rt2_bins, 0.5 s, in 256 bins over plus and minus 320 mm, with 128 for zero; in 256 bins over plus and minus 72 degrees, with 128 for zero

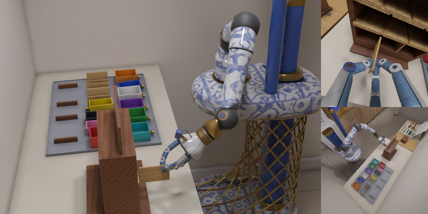R 405 529 916, 79 6 -62, -7 -98 -17, 0, tips 0 -10 146, 6 4 146, -3 5 142. Base. Camera 543 1784 1871, -9 -86 -50, -99 12 -3

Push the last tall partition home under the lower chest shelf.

0 130 128 129 128 128 128 224 128 128 128 128 128 128 128 128 128 128 128 128
